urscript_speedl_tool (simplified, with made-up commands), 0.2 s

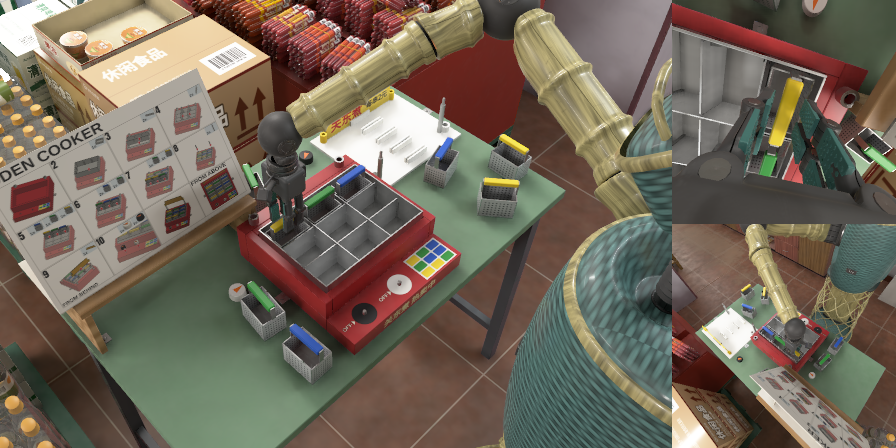R -108 1087 989, 0 100 0, -70 0 72, 32. Base. Camera 1233, 0 75 66, 100 0 0

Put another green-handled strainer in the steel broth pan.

speedl(in_tool([0.023, -0.012, -0.127, 0.00, 0.00, -0.02]), a=5)
rq_move(182)
set_base([0.000, 0.000, 0.00])
